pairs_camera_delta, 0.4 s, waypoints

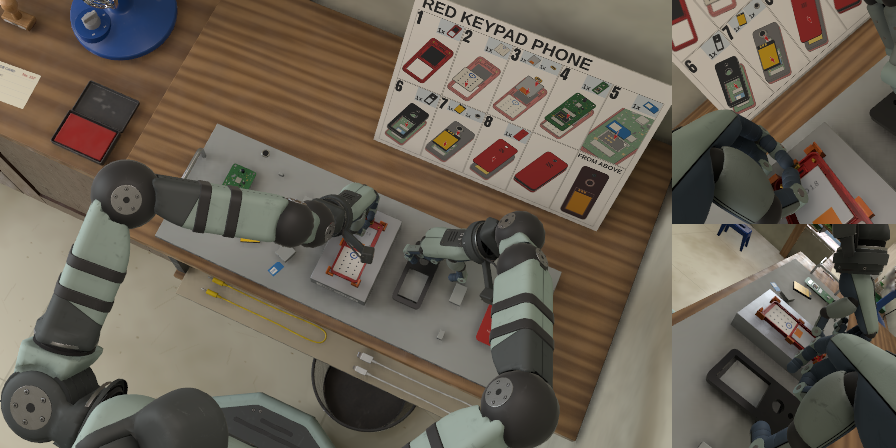R 157 75 1358, -8 50 86, -91 -40 15, 36, tips 13 6 94, 13 73 95, 5 36 62, -8 34 55. L 55 -5 1408, 22 42 88, -44 85 -29, 0, tips 15 -30 90, 16 -44 92, 5 -37 57, -8 -35 50. Base. Camera 2201, -1 -31 -95

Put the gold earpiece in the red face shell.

R: position x=+0 y=+0 z=+0 grip=+1 thumb thumb_x=+0 thumb_y=+0 thumb_z=+0 index index_x=+0 index_y=-1 index_z=+0 middle middle_x=+0 middle_y=+0 middle_z=-1 ring ring_x=+0 ring_y=+0 ring_z=+0 | L: position x=+1 y=+1 z=+5 rotation rx=-0.1 ry=+0.2 rz=+0.8 thumb thumb_x=+0 thumb_y=-1 thumb_z=+0 index index_x=+0 index_y=+3 index_z=-2 middle middle_x=+0 middle_y=+0 middle_z=-1 ring ring_x=+0 ring_y=-1 ring_z=+0 | base forward=+0 left=+0 turn_left=+0.0
